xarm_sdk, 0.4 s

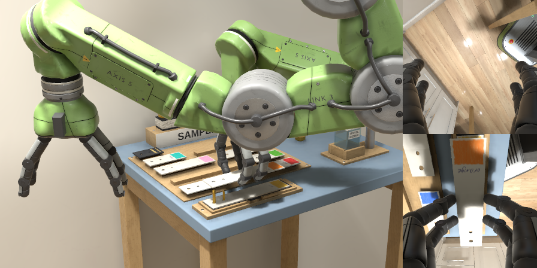R 345 8 903, 0 0 -100, -91 42 0, 37, tips 18 -26 147, 18 27 146, -18 27 146, -18 -26 146. L 442 350 987, 6 -6 -100, -83 -56 -2, 126, tips 18 74 147, 18 -74 147, -18 -74 147, -18 74 147. Base. Camera -223 914 1368, 56 -76 -34, -81 -58 -3
right.set_servo_cartesian([344.8, 7.6, 903.1, -179.8, -0.2, -114.6])
right.set_gripper_position(253)
right.move_thumb(18.4, -26.3, 146.6)
right.move_index(18.4, 27.2, 146.3)
right.move_middle(-18.4, 27.2, 146.5)
right.move_ring(-18.4, -26.3, 146.4)
left.set_servo_cartesian([442.0, 350.4, 987.2, -178.9, -4.7, -55.7])
left.set_gripper_position(850)
left.move_thumb(18.4, 74.0, 146.6)
left.move_index(18.4, -74.1, 146.5)
left.move_middle(-18.4, -74.1, 146.5)
left.move_ring(-18.4, 74.1, 146.5)
base.move(0.0, 0.0, 0.0)

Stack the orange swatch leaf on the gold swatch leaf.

right.set_servo_cartesian([342.2, 11.4, 895.0, -180.1, 0.0, -114.6])
right.set_gripper_position(152)
right.move_thumb(18.4, -25.1, 146.2)
right.move_index(18.4, 25.3, 146.0)
right.move_middle(-18.4, 25.3, 146.2)
right.move_ring(-18.4, -24.0, 145.7)
left.set_servo_cartesian([442.1, 350.4, 987.3, -178.8, -4.7, -55.7])
base.move(-0.2, 0.0, 0.0)
